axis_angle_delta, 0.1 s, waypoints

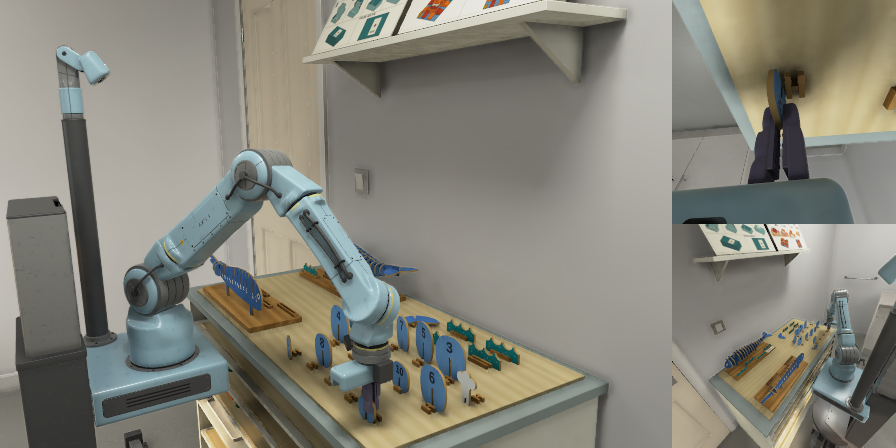R 326 -489 851, 0 0 -100, 100 9 0, 4. Base. Camera -175 -1259 1362, 48 85 -19, 87 -50 -2

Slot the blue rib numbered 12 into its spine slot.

position: 0.0 0.3 3.0; rotation: -0.43 0.60 0.68 1.0; gripper: 0.0
